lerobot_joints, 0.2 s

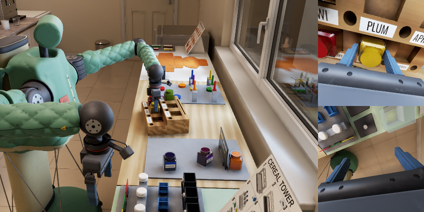R joints 14 110 -7 105 111 -92 12, 563 -686 292, 0 0 -100, 0 -100 0, 110. L joints 95 65 -94 135 91 -89 89, 543 257 88, 0 0 -100, 32 -95 0, 62. Torso joints 498. Base. Camera 824 -1337 860, -14 89 -43, 99 17 2
{"right_j1.pos": 14.1, "right_j2.pos": 110.0, "right_j3.pos": -7.1, "right_j4.pos": 105.1, "right_j5.pos": 110.7, "right_j6.pos": -92.0, "right_j7.pos": 11.8, "right_grip.pos": 100, "left_j1.pos": 94.5, "left_j2.pos": 64.8, "left_j3.pos": -93.5, "left_j4.pos": 135.0, "left_j5.pos": 91.5, "left_j6.pos": -88.9, "left_j7.pos": 88.9, "left_grip.pos": 56, "t1.pos": 497.8, "forward.pos": 0.0, "left.pos": 0.0, "turn_left.pos": 0.0}

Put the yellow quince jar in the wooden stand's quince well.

{"right_j1.pos": 14.1, "right_j2.pos": 110.0, "right_j3.pos": -7.0, "right_j4.pos": 105.1, "right_j5.pos": 110.7, "right_j6.pos": -92.0, "right_j7.pos": 11.8, "right_grip.pos": 100, "left_j1.pos": 94.5, "left_j2.pos": 64.7, "left_j3.pos": -93.6, "left_j4.pos": 135.0, "left_j5.pos": 91.2, "left_j6.pos": -89.0, "left_j7.pos": 89.0, "left_grip.pos": 62, "t1.pos": 497.6, "forward.pos": 0.0, "left.pos": 0.0, "turn_left.pos": 0.0}
